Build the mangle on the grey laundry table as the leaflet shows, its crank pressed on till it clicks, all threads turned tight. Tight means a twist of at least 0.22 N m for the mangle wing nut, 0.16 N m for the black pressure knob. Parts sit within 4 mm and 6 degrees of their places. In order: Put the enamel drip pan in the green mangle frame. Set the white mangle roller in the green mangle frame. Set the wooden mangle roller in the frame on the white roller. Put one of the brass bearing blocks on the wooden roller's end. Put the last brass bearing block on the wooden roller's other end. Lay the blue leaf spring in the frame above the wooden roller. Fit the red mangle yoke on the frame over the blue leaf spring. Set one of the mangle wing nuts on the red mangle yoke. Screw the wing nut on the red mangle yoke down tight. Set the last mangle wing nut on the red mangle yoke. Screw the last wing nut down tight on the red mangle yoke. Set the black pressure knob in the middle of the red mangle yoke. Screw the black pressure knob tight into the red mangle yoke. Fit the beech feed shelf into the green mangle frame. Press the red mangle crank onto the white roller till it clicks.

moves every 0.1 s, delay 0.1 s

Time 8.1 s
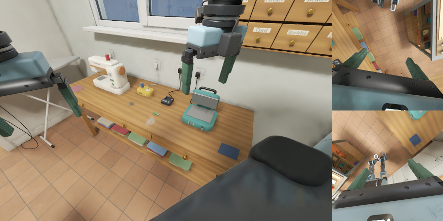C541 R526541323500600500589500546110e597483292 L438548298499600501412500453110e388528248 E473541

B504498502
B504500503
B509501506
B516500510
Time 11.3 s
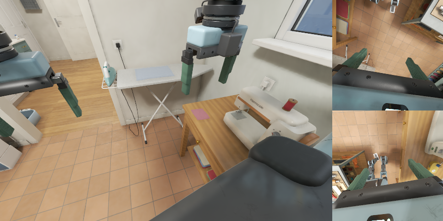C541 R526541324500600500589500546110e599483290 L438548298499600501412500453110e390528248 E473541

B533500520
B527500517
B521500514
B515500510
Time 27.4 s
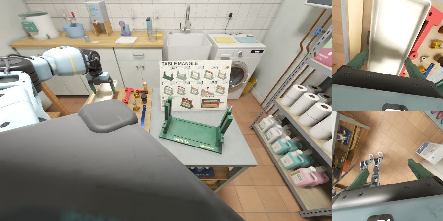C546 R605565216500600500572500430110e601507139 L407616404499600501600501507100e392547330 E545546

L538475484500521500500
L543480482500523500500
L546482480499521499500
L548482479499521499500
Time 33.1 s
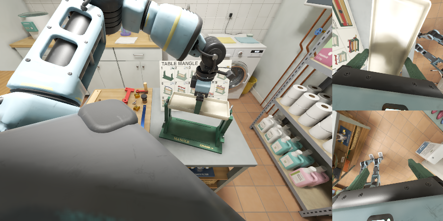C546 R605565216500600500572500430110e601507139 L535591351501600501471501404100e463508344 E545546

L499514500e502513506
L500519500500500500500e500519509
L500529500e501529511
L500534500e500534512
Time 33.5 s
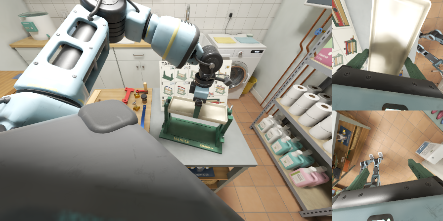C546 R605565215500600500572500430110e601507139 L534599351500600500471500404100e463513347 E545546

L501535500e500534510
L499539500
L499539499
L500537499e505526504
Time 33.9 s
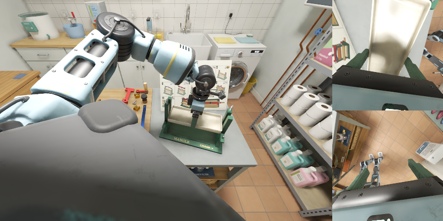C546 R605565216500600500572500430110e601507139 L535616351500600500471500404100e464528351 E545546

L500535500e503529504
L499531500e505522502
L500524500
L500517500
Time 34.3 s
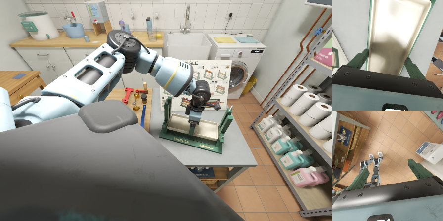C546 R605565216500600500572500430110e601507139 L535630351500600500471500404100e466539352 E545546

L500511500
L500506500
hold
hold
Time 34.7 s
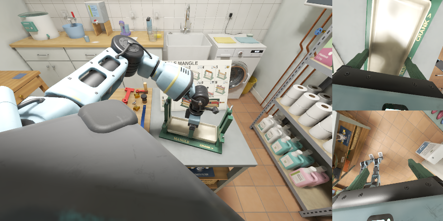C546 R605565216500600500572500430110e601507139 L535635351500600500471500404100e467542352 E545546

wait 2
L501501500500500501500
L501502500
L501502500
L500502500
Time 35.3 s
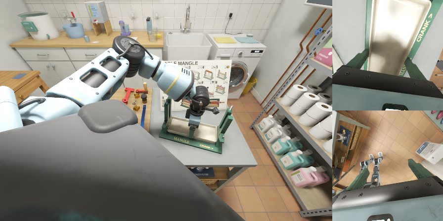C546 R605565216500600500572500430110e601507139 L535636351500600500471500404100e468542352 E545546

L500502499
L500502499
L500503500
hold
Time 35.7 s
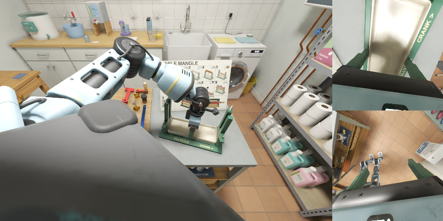C546 R605565216500600500572500430110e601507139 L535637351500600500471500404100e469543352 E545546

hold
hold
L500501500500500500511
L500498500
L500489500
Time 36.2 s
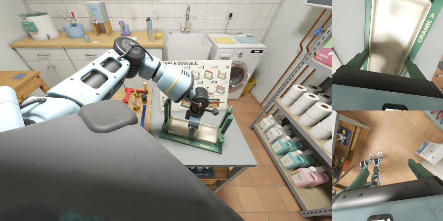C546 R605565216500600500572500430110e601507139 L535637351500600501471501404108e469543352 E545546

L500477499
L500465499
L500456500
L500450500e489472498
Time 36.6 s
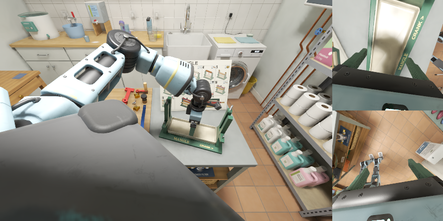C546 R605565216500600500572500430110e601507139 L535625351500600501471501404110e466538352 E545546

L500447500500500500500
L501446500
L499447500
L495447501
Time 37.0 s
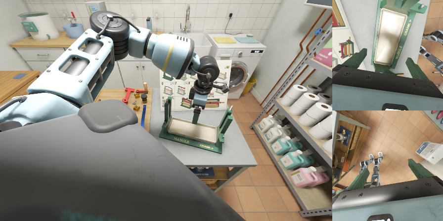C546 R605565216500600500572500430110e601507139 L535602351501600501471501404110e461527351 E545546

L488450502500500500460e483477495
L472467505500498500460
L457485509500496500460
L450501511499496500471
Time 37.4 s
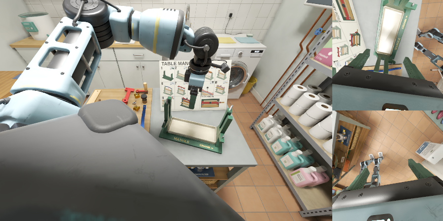C546 R605565216499600500572500430110e601507139 L526585352501600501473502404088e451519350 E545546

L448510510499496501500
L448513506500496501500
L448512503500496500500
L447512500500496500500
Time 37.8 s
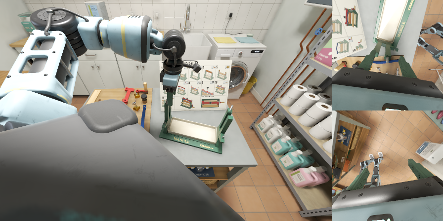C546 R605565216500600500572500430110e601507139 L504588355501600501479501402066e429525348 E545546

L447511497500496501500
L448510493500496501500
L448509489500496501500
L448508487500496500500
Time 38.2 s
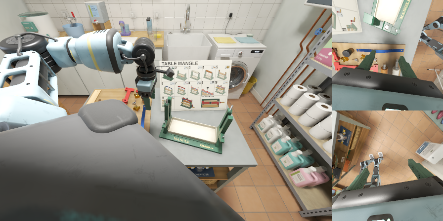C546 R605565216500600500572500430110e601507139 L480593353501600501485501401066e407537341 E545546

L448508487500496500500
L448509486500496501500
L449509486499496501500
L449508486499496500500e468525449
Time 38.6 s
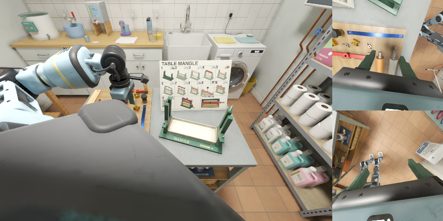C546 R605565216500600500572500430110e601507139 L458597347501600501491501400066e387554324 E545546

L448508487500496500500e469511445
L448508486500495501500e472498442
L448508486500495501500e475488440
L449507487500496501500e481486442
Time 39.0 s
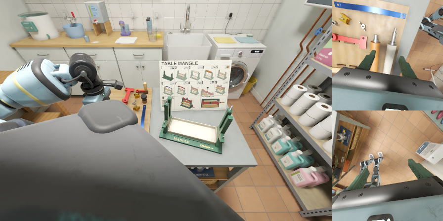C546 R605565215500600500572500430110e601507139 L435600340501600500498500400066e374560299 E545546

L451507488500497501500e488491447
L458507490500497500500e492487454
L467506492500497500500e496486466
L476504494e498493476
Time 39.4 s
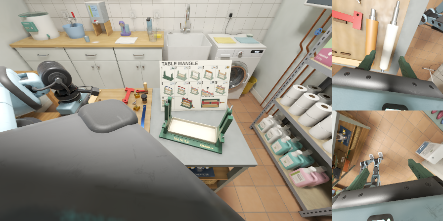C546 R605565216500600500572500430110e601507139 L416604335501600500503500400066e368555276 E545546

L485502496500499501500e499499485
L493501498
hold
L500500500
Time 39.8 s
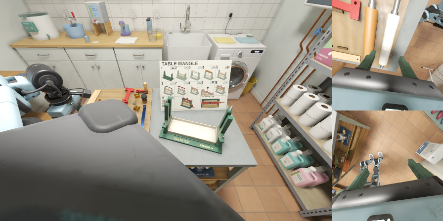C546 R605565216500600500572500430110e601507139 L410605334500600500505500400066e368553269 E545546

L500500500
L500502500
L500509500
L500519501
L499529501e501507501
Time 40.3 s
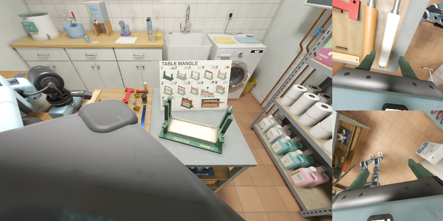C546 R605565216500600500572500430110e601507139 L410608334500600500505500400066e368553269 E545546

L499536501
L499539500e500497505
L500539500e499486511
L500534500e499485514
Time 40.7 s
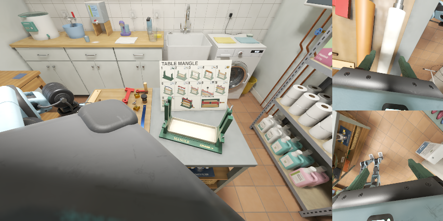C546 R605565216500600500572500430110e601507139 L409623334500600500504500400066e368554270 E545546

L500527500e500493512
L499520500e500497508
L499515499e500497507
L500511499e500495507
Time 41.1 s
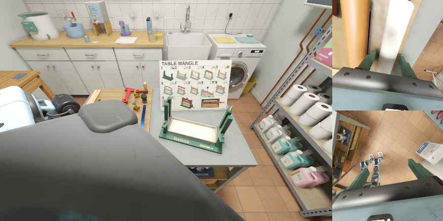C546 R605565216500600500572500430110e601507139 L409635334500600500504500400066e368550275 E545546

L500509500e501495508
Le501497505
hold
L501500500
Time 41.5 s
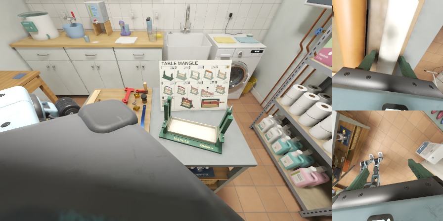C546 R605565216500600500572500430110e601507139 L409638334500600500504500400066e368548278 E545546

L500500500500500500472
hold
L500500500
hold
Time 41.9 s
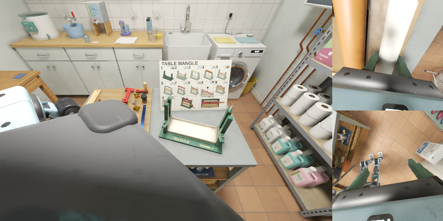C546 R605565216500600500572500430110e601507139 L409638334500600500504500400048e368548278 E545546

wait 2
L500491500
L500479500
L502465502e499491490
L505454501e499491488
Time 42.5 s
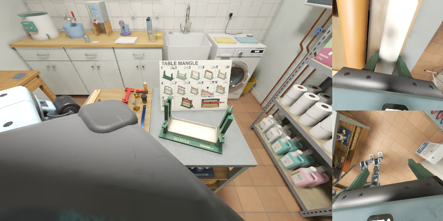C546 R605565215500600500572500430110e601507139 L409634334500600500504500400048e368546277 E545546

L512450503e500491496
L521453505e501493508
L531461509500502500500e502497523
L539468511500504500500e505500536
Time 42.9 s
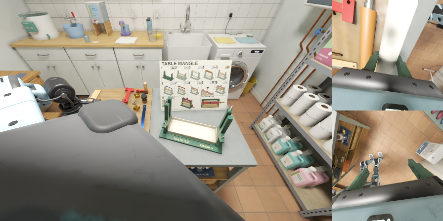C546 R605565216500600500572500430110e601507139 L414615335500600500505500400048e368543276 E545546

L544473512500505499500e508502543
L546476512500504499500e512503547
L546477512500504500500e515503550
L545477512500504500500e520503551
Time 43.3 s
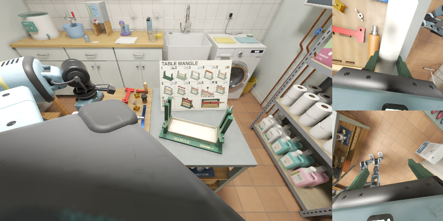C546 R605565216500600500572500430110e601507139 L432603340500600500499500400048e371543294 E545546

L546476512500503499500e524502550
L546477512500503500500e529502550
L546476512501504500500
L545477512500504499500
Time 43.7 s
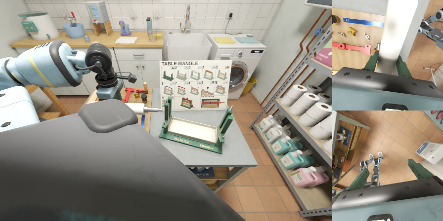C546 R605565216500600500572500430110e601507139 L452594346500600500494500400048e381545316 E545546

L545477512500504499500
L545477512500504500500
L546477511500504500500
L547477511500503499500
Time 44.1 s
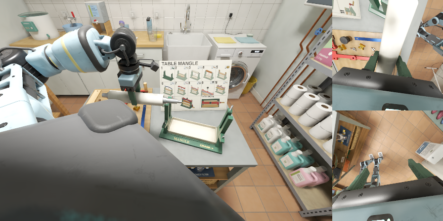C546 R605565216500600500572500430110e601507139 L472584352500600500488500401048e398544335 E545546

L548480509501504499500
L548484507501505499500e547492522
L550489503500504500500e549492519
L551493500500503500500e548494515
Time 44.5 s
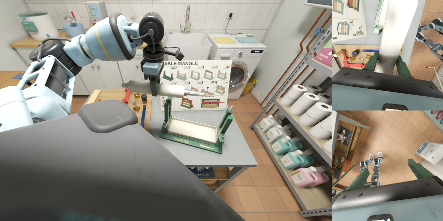C546 R605565216500600500572500430110e601507139 L493577356500600500482500402048e419542347 E545546

L551499496500503499500e549498512
L550503493500503499500e546499508
L548507491500504500500e546500505
L547507490501504499500e543500502
